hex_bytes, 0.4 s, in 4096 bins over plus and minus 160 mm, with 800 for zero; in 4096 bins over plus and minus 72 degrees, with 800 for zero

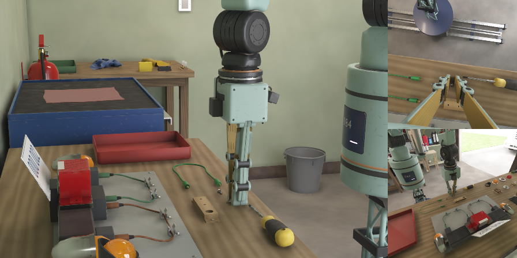R 94 411 1141, 0 100 0, 23 0 -97, 17. Camera 434, 0 23 97, 100 0 0

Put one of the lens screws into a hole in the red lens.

7FD80280E800800800F37
